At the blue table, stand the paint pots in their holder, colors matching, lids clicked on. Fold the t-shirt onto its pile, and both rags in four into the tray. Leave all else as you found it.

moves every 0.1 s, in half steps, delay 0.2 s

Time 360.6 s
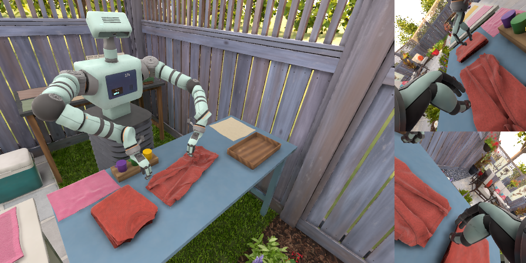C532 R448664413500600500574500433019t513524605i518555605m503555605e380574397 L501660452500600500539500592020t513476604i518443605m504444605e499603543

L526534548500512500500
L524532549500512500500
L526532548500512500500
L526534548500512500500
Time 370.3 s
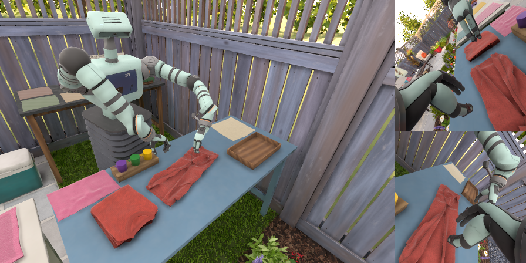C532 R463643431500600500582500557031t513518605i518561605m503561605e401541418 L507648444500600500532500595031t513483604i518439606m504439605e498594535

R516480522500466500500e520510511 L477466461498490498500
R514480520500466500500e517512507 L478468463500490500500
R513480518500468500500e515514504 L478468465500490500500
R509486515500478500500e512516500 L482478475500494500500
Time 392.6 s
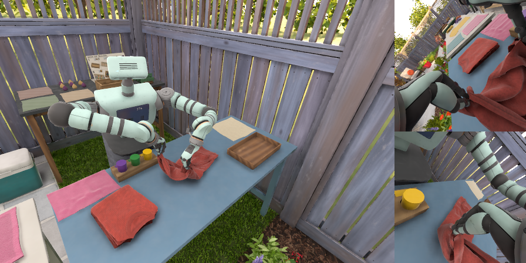C532 R459655443500600499558500581000t511536605i518538604m505545606e380587409 L494655418500600500556500583000t513472605i518462604m503463605e522630506

hold
hold
hold
R495502497 L493500497
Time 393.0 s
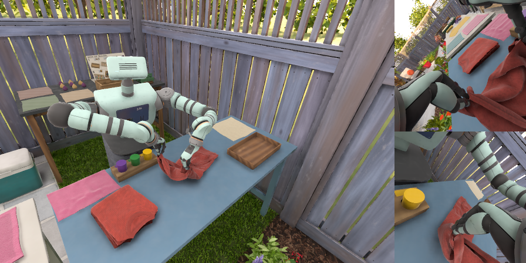C532 R459655443500600499558500581000t511536605i518538604m505545606e380587409 L494655418500600500556500583000t513472605i518462604m503463605e522630506

R495506493 L489506494
R491514485500502500500 L484514489500502500500
R488520478 L479520483
R485524474500502500500 L474522480
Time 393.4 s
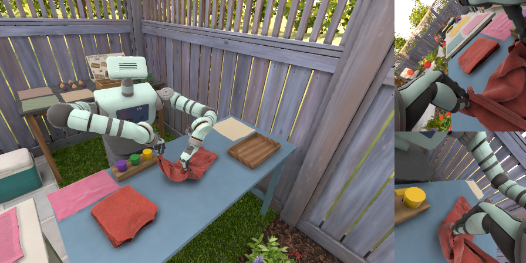C532 R459656442500600499558500582000t511536605i518538604m505545606e380588409 L493656417500600500556500583000t513472605i518462604m503463605e522630505

R485524474 L472524478500502500500
R485524474500502500500 L474524480
R487524472500502500500 L474524480500502500500
R487524474500502500500 L474524480
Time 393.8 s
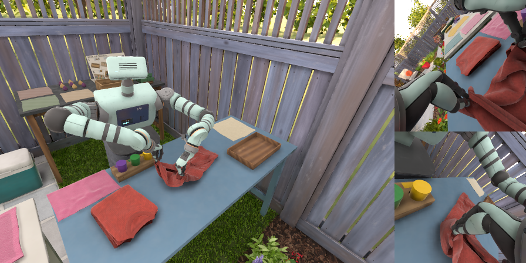C532 R456662436500600500559500581000t511536605i518538604m505545606e377591406 L488662413500600500558500582000t513472605i518462604m503463605e518633500

R488522476500502500500 L475522482498502500500
R491516483 L482516487
R494508491 L489508494
R497502496 L496502499
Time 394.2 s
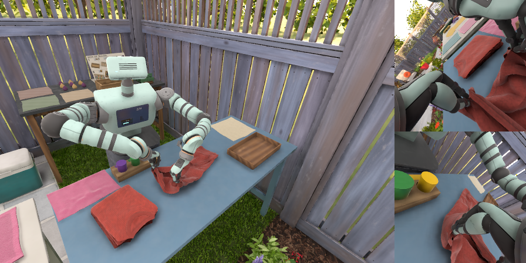C532 R454668430500600500560500580000t511536605i518538604m505545606e375595404 L483668408500600500559500581000t513472605i518462604m503463605e514636496

hold
L498496502
hold
hold
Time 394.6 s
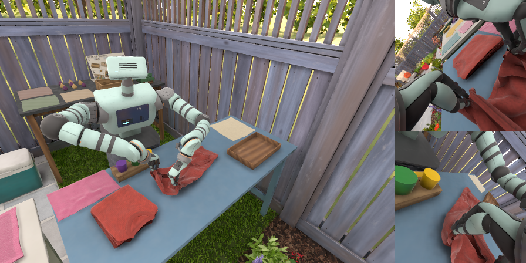C532 R453669428500600500560500580000t511536605i518538604m505545606e374596404 L482669407500600500559500581000t513472605i518462604m503463605e513637495

hold
hold
L501496504
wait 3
R496500499 L496500499
R493506495 L493504495
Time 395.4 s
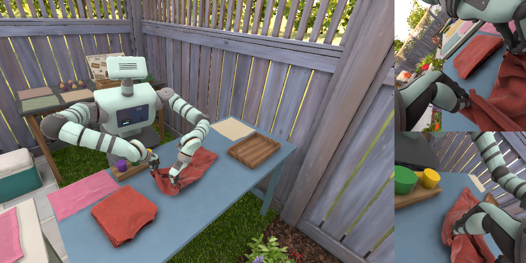C532 R453669428500600500560500580000t511536605i518538604m505545606e375596404 L482669407500600500559500581000t513472605i518462604m503463605e514637495

R490512488 L488512490
R487516482 L484518487500502498500
R487522482 L481522483
R489524484 L483524485
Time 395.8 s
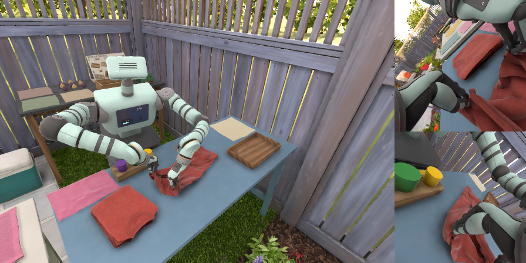C532 R452672426500600500560500580000t511536605i518538604m505545606e374598403 L480672405500600500559500581000t513472605i518462604m503463605e512638494

R494528487 L487528492
R499532492 L491530497
R502534498 L496532503
R504532501 L499532504
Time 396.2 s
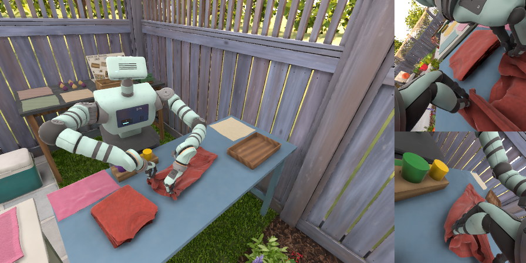C532 R450678422500600500560500580000t511536605i518538604m505545606e372602402 L477678402500600500560500580000t513472605i518462604m503463605e508641491

R506532501 L499532506500502500500
R505528503 L499528506
R503520506 L499520506
R503512504 L499512506
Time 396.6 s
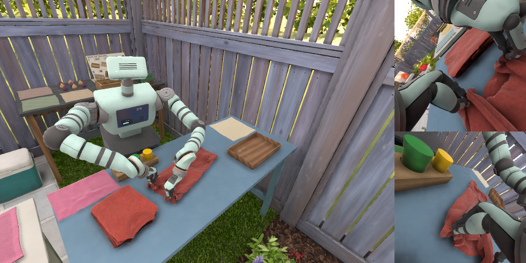C532 R451686422500600500560500580000t511536605i518538604m505545606e375607401 L477686402500600500560500580000t513472605i518462604m503463605e507645491

L499504504500502500500
hold
hold
hold
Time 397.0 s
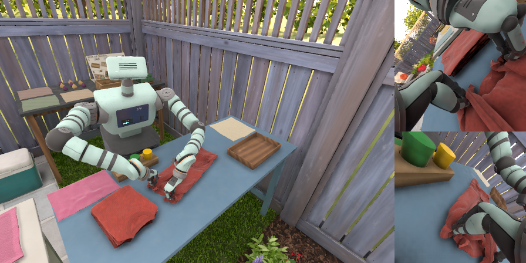C532 R452689422500600500560500580000t511536605i518538604m505545606e376609401 L477689403500600500561500579000t513472605i518462604m503463605e507647492

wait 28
R500498502
R500502502500502500500 L500500502
R500506502 L500504502500498500500
R500506502 L500506502
R500504502 L500506502
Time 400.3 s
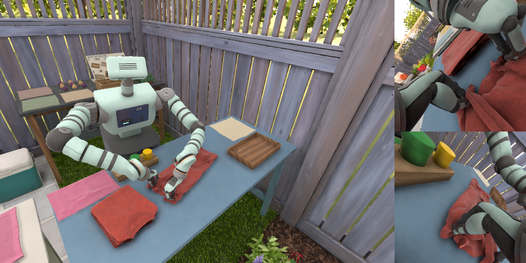C532 R452689422500600500561500579000t511536605i518538604m505545606e376609401 L477689403500600500561500579000t513472605i518462604m503463605e506647492

R498502500
hold
hold
hold
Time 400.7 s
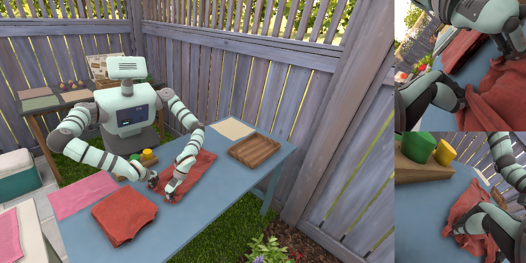C532 R452691422500600500561500579000t511536605i518538604m505545606e377610401 L477690403500600500560500580000t513472605i518462604m503463605e506648492

hold
Rt505528487i498489494m499491495 Lt503475490i497514493m501505496
Rt503511495i499502499m499502498 Lt501489496i500497500m500492500
Rt502489500i500518502m498511500 Lt500506499i500480502m500477502
Rt502482500i501524502m498515500 Lt500512500i501477501m499474502
Rt503479499i500520500m499515500 Lt500517501i499478500m499481500
Rt501484499i499515499 Lt500515501i499488500
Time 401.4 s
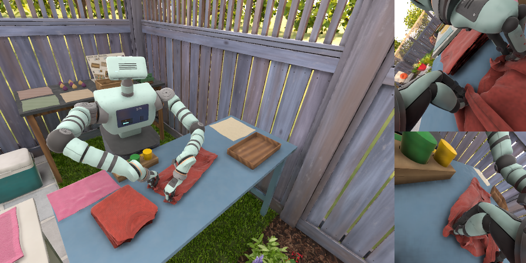C532 R452691422500600500561500579000t511537604i518543604m504549605e377610401 L477691403500600500560500580001t513470603i518457605m504455605e506648492

Rt500492499i499510498m500504500 Lt500511500i499496500
Ri500503500 Lt500508500
Ri500499500
Ri500497501 Lt500502500
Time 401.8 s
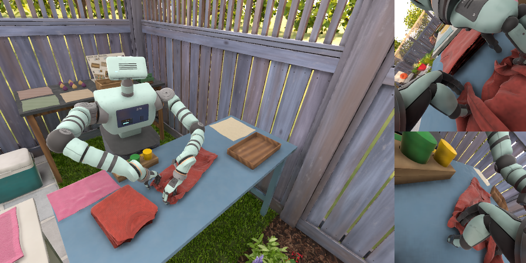C532 R452691422500600500561500579035t513517604i517565605m503563605e377610401 L477691403500600500560500580038t513487604i518436606m503437605e506648492

Lt500499500i500502500
Lt500492500i500505499m500502500
Lt501486499i500508498m500504499
Lt501483498i500509498m500505499
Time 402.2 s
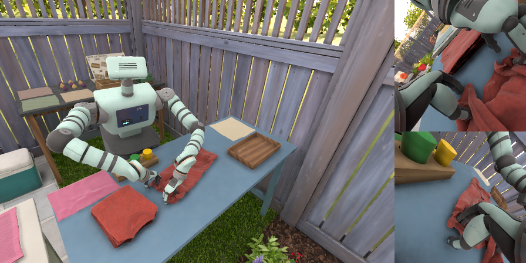C532 R452691422500600500561500579036t513515604i517564605m503563605e377610401 L477691403500600500560500580040t513490604i518438606m503437605e506648492

Lt501489498i500506499
Ri501499500 Lt500496499m500503500
R500494502 L498494502t499502501i500500501
R501488504 L498488502t499504501i500499501
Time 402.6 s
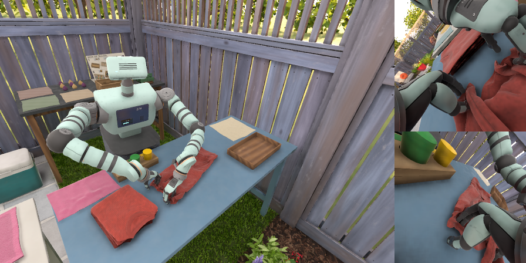C532 R452691422500600500561500579035t513515604i517564605m503563605e377610401 L477691403500600500560500580018t514475603i518447604m503441604e506648492

R499480504500502500500 L498480502498498500500
R498466502 L499466504498496500500m500501501
R497456505500506500500i499500500 L501454504500494500500t500502501i500496501m500499501
R493452505500512500500 L505452503500488500500t500506501i500491501m500494501
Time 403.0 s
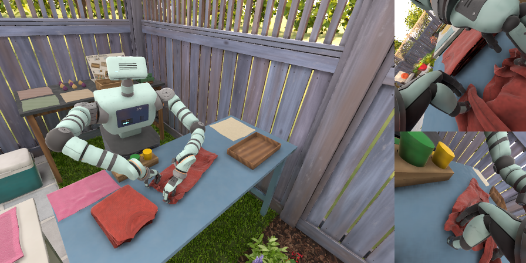C532 R452688422500600500562500579035t513515604i518563605m503563605e376609401 L477688403500600500560500580021t513478604i518446605m503443605e507648492

R489454506500520500500 L512454502500482500500t500506501m500494500
R487454508500526500500 L518454501500478500500
R485456509500528500500 L520454501500474500500
R483456509500530500500 L520456501498472500500
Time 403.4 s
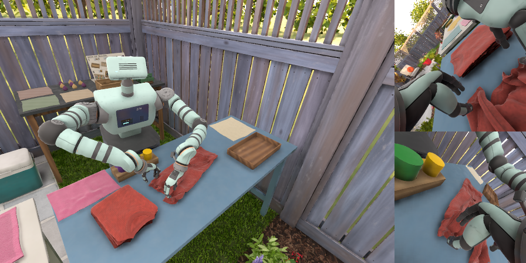C532 R450678423500600500570500571035t513515604i517563605m503563605e372602402 L479678403500600500551500586033t513483605i518438606m503438605e510643492

R484456511500530500500 L522456500498474500500
R483458509500530500500 L522458500500474500500
R485462509500526500500 L520462501500476500500
R489472508500518500500 L512472502500484500500
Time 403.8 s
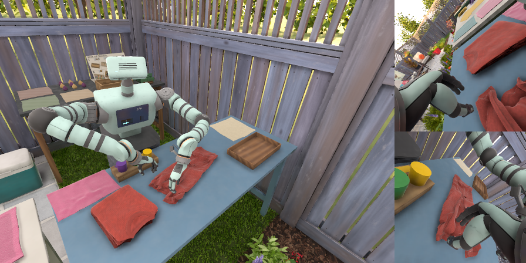C532 R447669424501600500585500553035t513515604i517563605m503563605e366591405 L484669402500600499532501595035t513484605i518437606m503437605e513637494

R493482505500512502500 L508482501500490500500
L504490501
hold
hold
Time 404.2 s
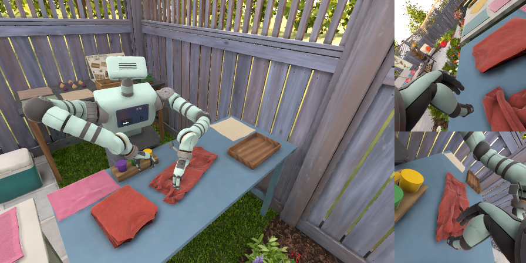C532 R445664425500600500591500542035t513515604i517563605m503563605e362582409 L487664402500600499521501598035t513484605i518437606m503437605e514633494

hold
R498496502e506498501
Re518482511
Re528470520
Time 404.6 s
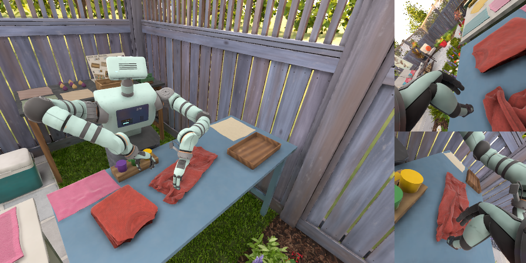C532 R445664425500600500591500542035t513515604i517563605m503563605e363582409 L487664402500600500521501598035t513484605i518437606m503437605e514632494

Re530470521
Re528472522
Re528476520
Re528478520
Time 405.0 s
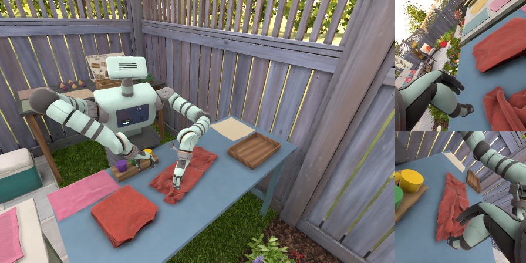C532 R445664425500600500591500542035t513515604i517563605m503563605e367576413 L487664402500600499521501598035t513484605i518437606m503437605e514632494

Re528480520
Re528482520
Rt500503500i500497500m500497500e525484518 L498498502500498500500t500498500i500502500m500502500
R501498506500506500500t500504500m500498500 L499498506500494500500
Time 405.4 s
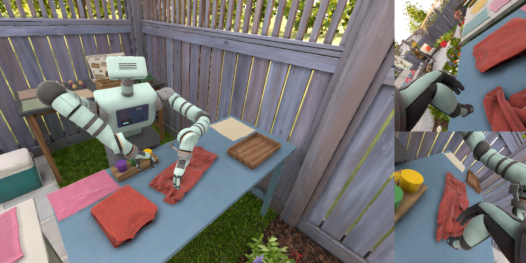C532 R445664425500600500591500542035t513515604i517563605m503563605e372570418 L487664402500600500521500598035t513484605i518437606m503437605e514632494

R504498510500512498500t500500501i500499500m500499500 L502496510500488500500
R507496515500518498500t500501500i500498500m500499500 L503496516500478500500
R508496521500522498500i501500500 L503496520500470500500
R510498525499526496500t500501500 L506498523500466500500
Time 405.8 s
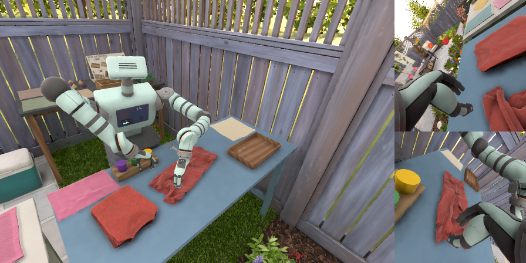C532 R446664426501600500593499536031t513517604i517561605m503561605e374567420 L487664403500600500514500599031t513483605i518439606m503439605e515632495

R510498525501528496500 L506498523500464500500
R510498523502528498500 L506498523500464500500
R510500523500528498500 L504498524500466500500
R510500523499528496500i499500500 L504498524500466500500
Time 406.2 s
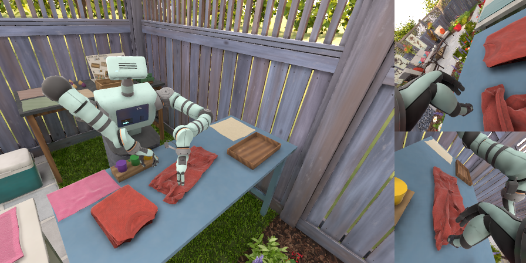C532 R448664431503600500599497517030t513518604i518561605m503560605e375567421 L489665408500600499488501599031t513482605i518439606m503439605e517630498

R510500523501528496500 L504500524502464500500
R510500523501528496500 L506500523502464500500
R510502525500528498500 L506500523500466500500
R510502525496528499500 L506502521501466504500
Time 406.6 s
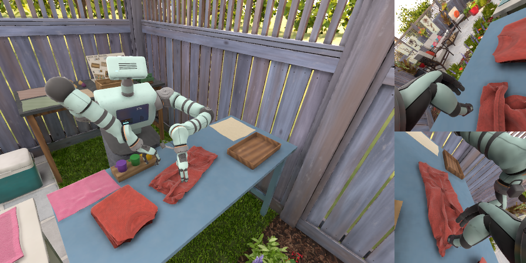C532 R451665435505600500600495495030t513518605i517561605m503560605e378567421 L490665413500600500462500593031t513482605i518439606m503439605e519628499

R512502524494530499500 L506504523501464506500
R512504522496530499500 L504504524501464506500
R510506523496528499500 L506504521501466506500
R510506523494528499500 L506504521501466508500
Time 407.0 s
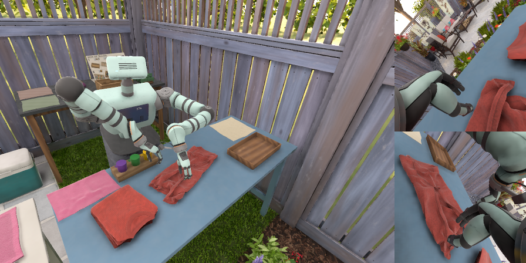C532 R454666440505600496596494473030t513518605i517561605m503560605e385568424 L491666418497600500439499579031t513482605i518439606m503439605e519627500

R510506523494528499500e549508524 L504504524501466508500
R510506523496528499500e546514521 L504506524501466506500e500486498
R510506523496528499500e547512527 L504506522501466506500
R510506523496528499500e547516527 L504506522501466506500
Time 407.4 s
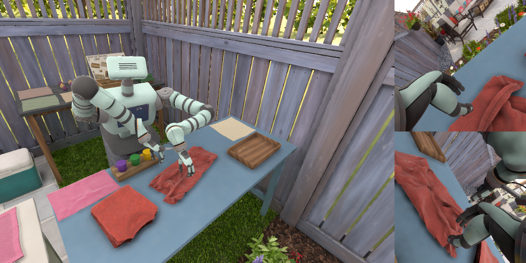C532 R456668445504600491588492453030t513518605i517561605m503560605e396568430 L493668422492600499421494561031t513482605i518439606m503439605e519625500

R507506519496524501500e538518520 L503504520501470506500
R504502513496518501500e527512516 L502502514501478504500
R504500510498510500500e518506513 L501500508500488502500
hold
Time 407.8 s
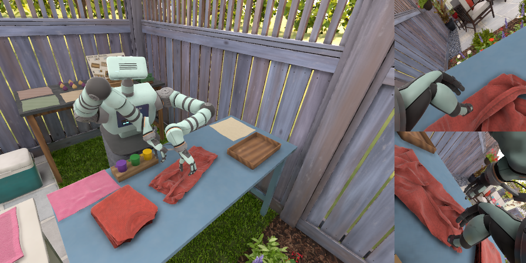C532 R458670449502599488577491437030t513518605i517561605m503560605e405571435 L494670426488599497409490541031t513482605i518439606m503439605e519622500

L496498503500498500500
hold
L498496500
hold
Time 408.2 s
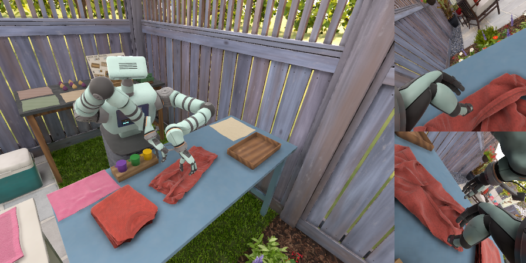C532 R459670449501599487576490435030t513518605i517561605m503560605e407571438 L494670427487599496408490537031t513482605i518439606m503439605e519621500

hold
L496496501
hold
hold
hold
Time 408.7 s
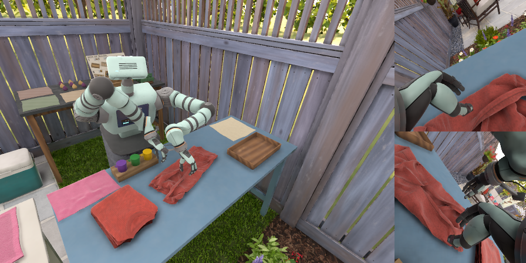C532 R459670449501599487576490435030t513518605i517561605m503560605e407571437 L494670427487599496408490537031t513482605i518439606m503439605e519621500

B499504500
B496513500
L501496504 B492525500
R504496510498502500500 B489536500
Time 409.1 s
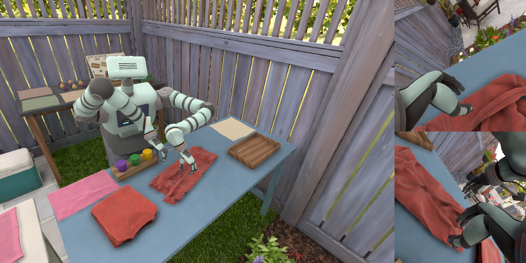C532 R459670450502599487576490435030t513518605i517561605m503560605e408571438 L494670427487599496408490537031t513482605i518439606m503439605e520621500

B486546500
B484553501
B482558501
B481560500
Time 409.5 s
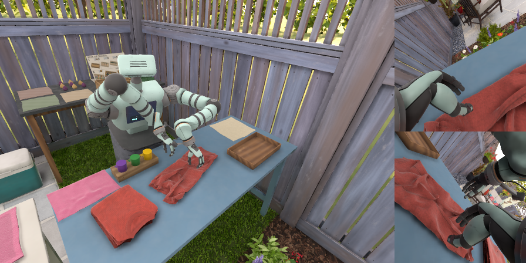C532 R470670465502599487575490435030t513518605i517561605m503560605e418571451 L506670442487599496408490537031t513482605i518439606m503439605e529621513

B482560500
B483557501
B484552501
B486545500
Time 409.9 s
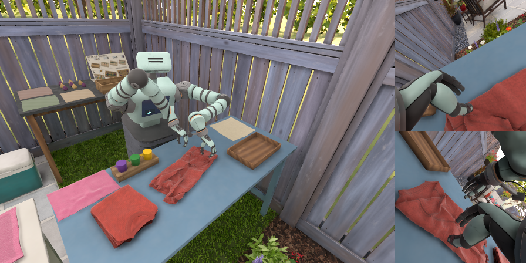C532 R487670487502599487575490435030t513518605i517561605m503560605e434571472 L523670464487599496408490537031t513482605i518439606m503439605e546621534

B489537500
B492526500
B495513500
hold
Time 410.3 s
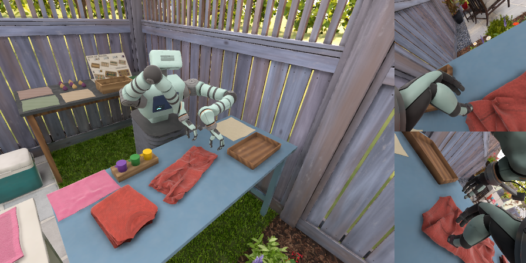C532 R499670502501599486575490435030t513518605i517561605m503560605e447571489 L535670480487599496408489537031t513482605i518439606m503439605e558621551

hold
hold
hold
hold
